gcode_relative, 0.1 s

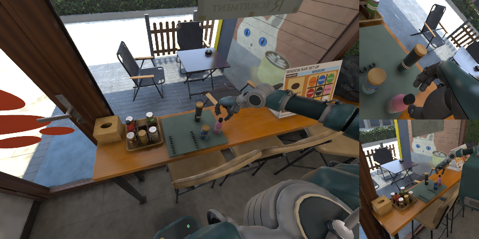R 441 -424 1097, 1 1 -100, 98 18 1, 33, tips 15 23 124, 24 71 126, 6 71 125, -10 40 66, -22 39 59. Base. Head -25 50. Camera 121 -40 1606, 58 -27 -77, -42 -91 0

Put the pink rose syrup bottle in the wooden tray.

G91 G1 X0.4 Y0.0 Z-0.9 A0.0 B0.0 C0.0 S33.1
